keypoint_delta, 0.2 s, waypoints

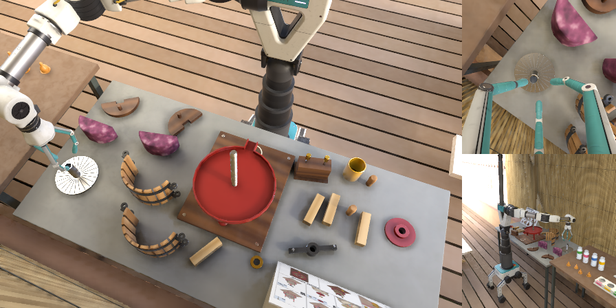R -565 954 512, 1 100 1, 99 -1 -17, 57, tips 0 -34 200, 30 17 200, -30 17 200. Base. Camera 1091, -2 88 48, 100 2 0

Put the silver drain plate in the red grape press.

R488530506515499496481500502t500511498i487493496m513493496 B500500500
